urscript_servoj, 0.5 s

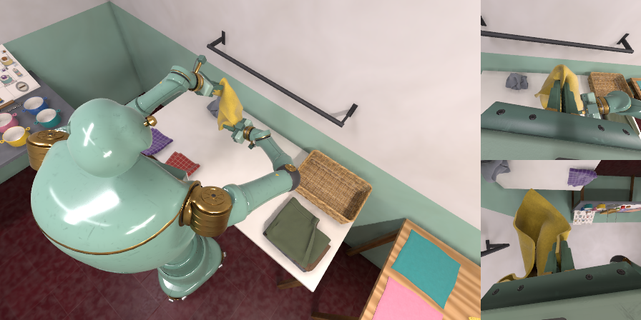R joints 63 39 -92 72 -23 42 50, 530 -87 393, 24 92 -30, -96 18 -20, 4. L joints 57 5 -45 98 55 -97 56, 561 -40 594, 70 -42 -58, -51 -86 -1, 5. Torso joints 597. Base. Camera -147 -349 1288, 50 13 -86, 34 -94 6
servoj([1.1075, 0.6759, -1.6039, 1.2643, -0.4021, 0.7326, 0.8678]) # right
rq_move(246) # right
servoj([1.0029, 0.0925, -0.7791, 1.7105, 0.9639, -1.7007, 0.9766]) # left
rq_move(244) # left
set_torso([0.597])
set_base([0.000, 0.000, 0.0000])

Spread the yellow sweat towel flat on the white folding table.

servoj([1.0536, 0.7121, -1.4941, 1.3154, -0.4904, 0.7639, 0.5373]) # right
rq_move(243) # right
servoj([0.9554, 0.1651, -0.7604, 1.7730, 0.9863, -1.6748, 0.9387]) # left
rq_move(255) # left
